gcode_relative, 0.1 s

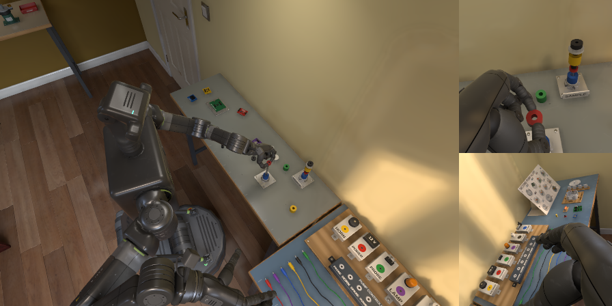R 206 -463 1320, 79 29 -54, 32 -95 -4, 96, tips 15 -12 123, 21 106 124, 4 106 125, -13 107 122, -28 104 102. L 490 -39 998, 21 -42 -88, -90 -44 -1, 8, tips 18 -30 107, 18 -62 108, 7 -45 65, -10 -42 58, -22 -41 52. Base. Camera 126 -534 1962, 19 53 -83, 94 -34 -1

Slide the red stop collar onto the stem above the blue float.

T2 G91 G1 X-0.1 Y1.0 Z-2.7 A0.0 B0.0 C0.0 S0.0
